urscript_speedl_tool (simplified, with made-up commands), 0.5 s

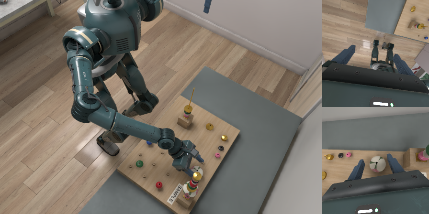R 221 1018 413, 67 71 -24, -34 0 -94, 65. L 265 662 986, 0 100 0, -57 0 -82, 110. Base. Camera 1118, 6 82 57, 100 -7 0

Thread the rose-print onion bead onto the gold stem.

right: speedl(in_tool([-0.033, 0.002, 0.032, 0.00, 0.00, 0.00]), a=5)
right: rq_move(103)
left: speedl(in_tool([0.000, 0.000, 0.000, 0.00, 0.00, 0.00]), a=5)
left: rq_move(0)
set_base([0.000, 0.000, 0.000])
